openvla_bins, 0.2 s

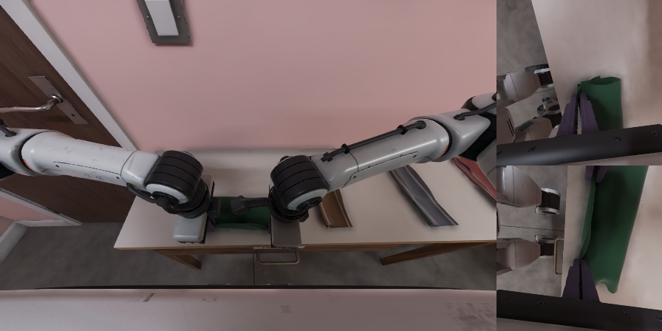R 68 169 444, 0 56 83, 4 -83 56, 2. L -104 163 449, -1 57 82, 4 -82 57, 7. Base. Head 0 52. Camera 1273, 0 -61 -79

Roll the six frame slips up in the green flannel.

127 128 129 127 128 128 7 129 128 129 128 128 128 10 128 128 128 128 128
